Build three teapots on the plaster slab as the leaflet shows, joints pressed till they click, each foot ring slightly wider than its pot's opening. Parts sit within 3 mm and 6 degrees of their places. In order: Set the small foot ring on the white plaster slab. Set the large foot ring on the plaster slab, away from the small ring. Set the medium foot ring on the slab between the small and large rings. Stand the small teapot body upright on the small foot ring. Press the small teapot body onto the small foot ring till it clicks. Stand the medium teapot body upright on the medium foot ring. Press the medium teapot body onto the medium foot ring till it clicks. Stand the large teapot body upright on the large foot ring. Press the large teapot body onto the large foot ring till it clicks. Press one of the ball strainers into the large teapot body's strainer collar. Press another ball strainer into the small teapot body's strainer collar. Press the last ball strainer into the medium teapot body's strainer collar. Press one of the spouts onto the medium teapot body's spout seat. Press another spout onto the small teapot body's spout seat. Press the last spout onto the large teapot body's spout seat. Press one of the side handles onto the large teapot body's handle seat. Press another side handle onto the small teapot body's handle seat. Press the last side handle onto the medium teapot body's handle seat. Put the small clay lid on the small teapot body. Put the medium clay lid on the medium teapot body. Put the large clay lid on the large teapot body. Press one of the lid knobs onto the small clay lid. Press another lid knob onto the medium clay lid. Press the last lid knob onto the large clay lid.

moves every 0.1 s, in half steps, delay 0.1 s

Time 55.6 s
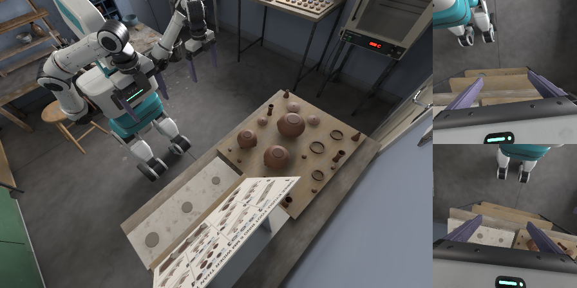C556 R432629377500600500566500575128e363591385 L477649449500600500566500575128e458602519

hold
R500496500 L500496500
R500488500e500488500 L500488500e500488500
R500476500e498472499 L500474500e500474500
R500464500e498462499 L500464500e500462500
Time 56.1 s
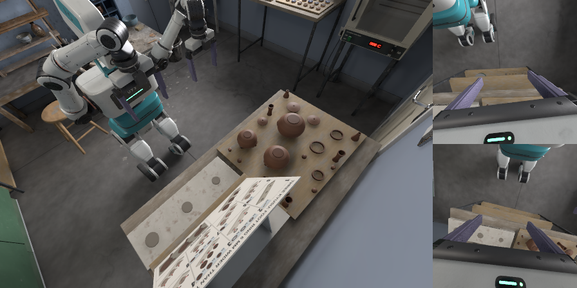C556 R432627377500600500566500575128e363590385 L477647449500600500566500575128e458601519

R500454500e504460502 L500454500e498458499
R500448500e507462503 L500448500e497456496
R500454500e504462500 L500454500e498458499
R500460500e501460498 L500460500e500460500
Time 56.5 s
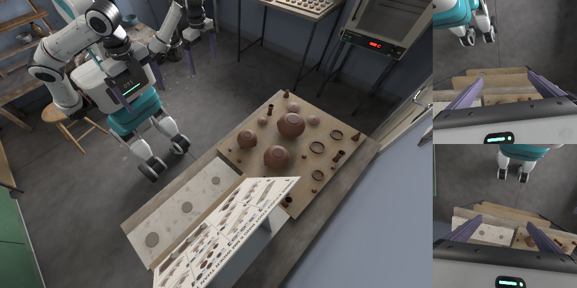C556 R432616377500600500566500575128e364582386 L477636449500600500566500575128e457592518

R500460500e500460500 L500460500e500460500
R500462500e500460500 L500462500e500460500
R500462500e500460500 L498462499e500460500
R500460500e500460500 L500460500e500460500
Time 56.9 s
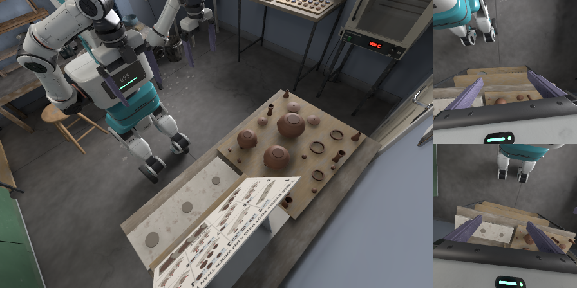C556 R432608377500600500566500575128e364573385 L477628449500600500566500575128e457583518

R500458500e500460500 L500460500e500460500
R500460500e500460500 L500460500e500460500
R500464500e498460499 L500462500e502460501
R500462500e498458499 L500462500e502460501
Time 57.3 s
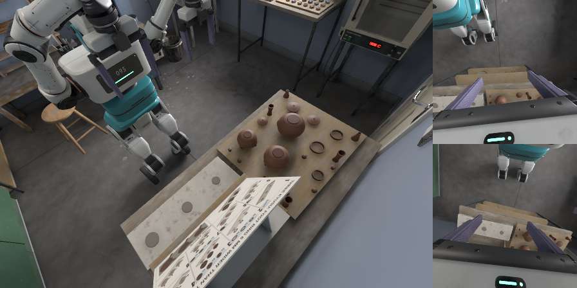C556 R431599377500600500566500575128e364565385 L477619449500600500566500575128e457574518

R500458500e500458500 L500460500e500458500
R500458500e500458500 L500460500e500458500
R500466500e496458500 L500464500e502460501
R500476500e492458498 L500474500e503466504
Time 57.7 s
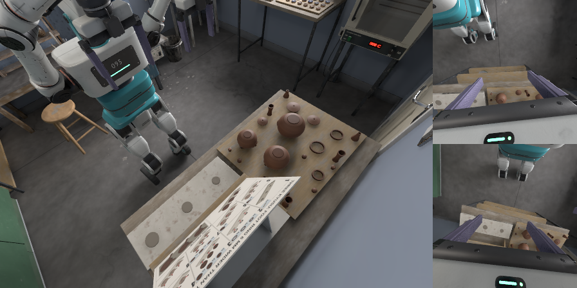C556 R432590377500600500566500575128e364556385 L477610449500600500566500575128e457565519

R500486500e495476497 L500488500e503482504
hold
hold
hold
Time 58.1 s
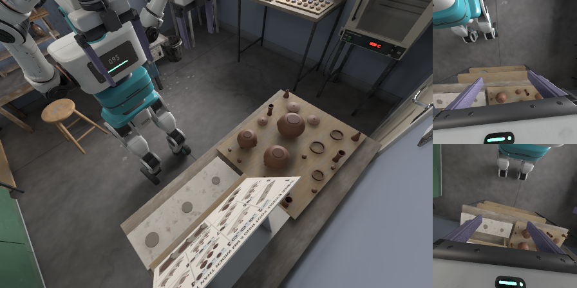C556 R432588377500600500566500575128e363550385 L477608449500600500566500575128e458561519

hold
L500498500
L503498504
L510500511499496497500
L519502525497494496500
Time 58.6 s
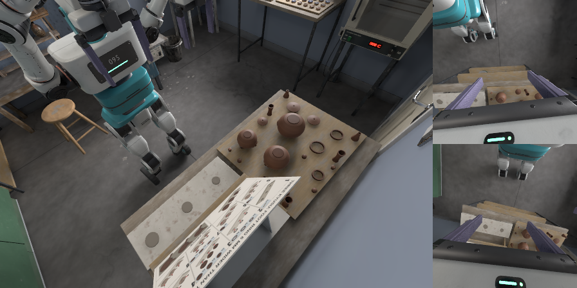C556 R431588377500600500566500575128e363550385 L477608450500600500566500575128e458561519

L530502536497492496500e491508533
L537506548498488495500e486508540
L542510557496486494500e488516550
L545516565494486493500e488526558
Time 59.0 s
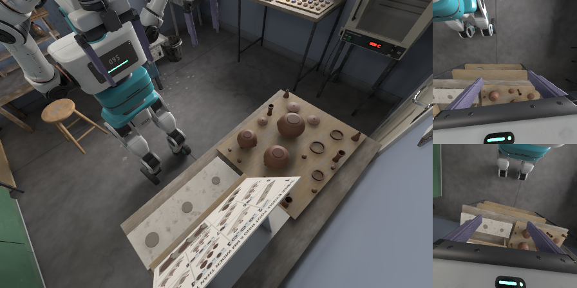C556 R431588377500600500566500575128e363550385 L484609458504600498560499580128e456563526

L546522572494484493500e486532562
L544532576494486495500e488542563
L540542574493488497500e490550564
L536554570494490499500e494558559
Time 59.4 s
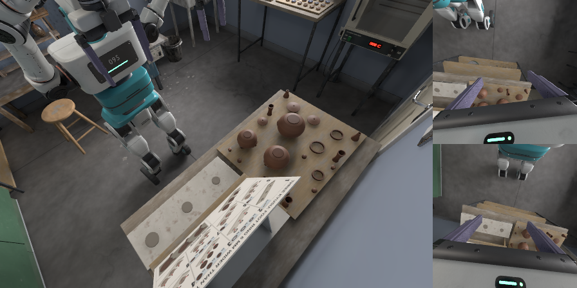C556 R431588377500600500566500575128e363550385 L493615474508599493551502586128e454571540

L530564558494492499500e497566554
L524574544494496499500e500574547
L516580527493502501500e507578536
L512584508493508501500e515582525
